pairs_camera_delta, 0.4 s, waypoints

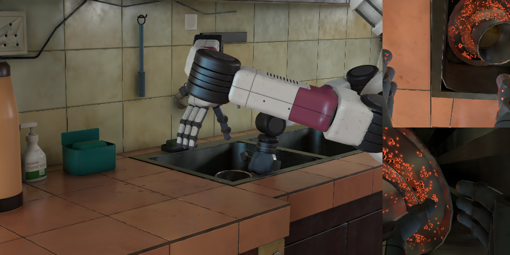R 197 216 1889, -15 98 11, 71 3 70, 25, tips 0 -22 145, 23 21 146, 0 21 146, -23 21 146. L 41 28 1661, -1 98 18, 73 -12 67, 126, tips 0 76 145, 23 -74 147, 0 -74 147, -23 -74 147. Camera 590, 1 -98 -18

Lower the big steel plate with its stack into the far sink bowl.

R: position x=+3 y=-78 z=-13 grip=+1 index index_x=+0 index_y=+0 index_z=+0 middle middle_x=+0 middle_y=+1 middle_z=+0 ring ring_x=+0 ring_y=+0 ring_z=+0 | L: position x=+0 y=+0 z=+0 thumb thumb_x=+0 thumb_y=-1 thumb_z=+0 index index_x=+0 index_y=+0 index_z=+0 middle middle_x=+0 middle_y=+0 middle_z=+0 ring ring_x=+0 ring_y=+0 ring_z=+0
